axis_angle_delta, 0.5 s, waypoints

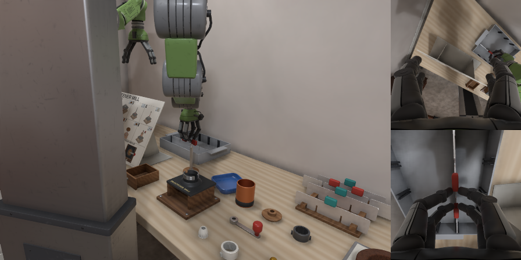R 607 -84 69, 1 -1 -100, -83 56 -1, 6, tips 18 -11 145, 18 11 146, -18 11 146, -18 -11 146. L 689 199 415, 0 0 -100, 0 -100 0, 126, tips 18 74 147, 18 -74 147, -18 -74 147, -18 74 147. Base. Camera -523 -378 475, 93 22 -30, 24 -97 2

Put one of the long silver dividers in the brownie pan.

right position: -0.1 -0.3 1.8; rotation: -0.60 0.78 -0.19 0.1; gripper: 2.6; thumb: 0.0 -1.0 0.1; index: 0.0 1.0 0.0; middle: 0.0 1.0 0.0; ring: 0.0 -1.0 0.0
left position: 0.0 0.0 0.0
base: 0.0 0.0 0.0
